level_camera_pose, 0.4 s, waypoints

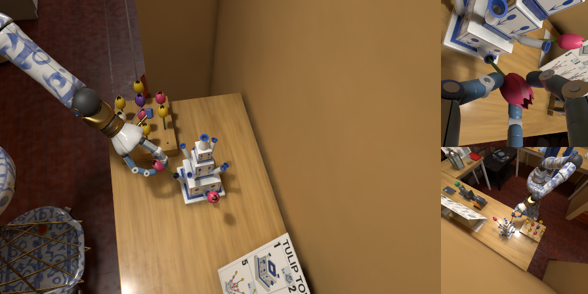R -103 843 437, 69 67 -29, 3 -42 -91, 32, tips 0 -24 146, 22 12 147, -21 13 147. Base. Camera 1794, 8 86 51, 100 -9 0
R474711359569567471503458409032t500500500i500500500m500500500 B500500500

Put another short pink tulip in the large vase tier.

R471707361569567472504458409043t500493500i506503500m493504500
